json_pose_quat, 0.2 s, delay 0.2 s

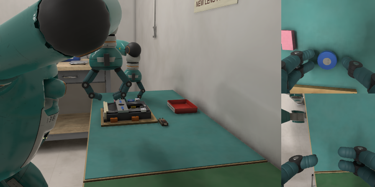R 341 -147 144, 0 -1 -100, 100 8 0, 30, tips 0 -24 130, 12 23 131, -12 23 131. L 434 270 21, -5 0 -100, 100 7 -5, 46, tips 0 32 145, 12 -31 147, -12 -31 147. Base. Camera 372 -767 324, 10 96 -26, 99 -10 0
{"right": {"position": [0.341, -0.147, 0.144], "rotation": [0.004, 0.678, 0.735, -0.003], "gripper": 0.030, "thumb": [0.000, -0.024, 0.130], "index": [0.012, 0.023, 0.131], "middle": [-0.012, 0.023, 0.131]}, "left": {"position": [0.434, 0.270, 0.021], "rotation": [0.019, -0.681, -0.732, 0.017], "gripper": 0.046, "thumb": [0.000, 0.032, 0.145], "index": [0.012, -0.031, 0.147], "middle": [-0.012, -0.031, 0.147]}, "base": [0.000, 0.000, 0.000]}

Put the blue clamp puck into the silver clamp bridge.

{"right": {"position": [0.341, -0.146, 0.144], "thumb": [0.000, -0.024, 0.131]}, "left": {"gripper": 0.026, "thumb": [0.000, 0.023, 0.145], "index": [0.012, -0.023, 0.147], "middle": [-0.012, -0.023, 0.146]}}
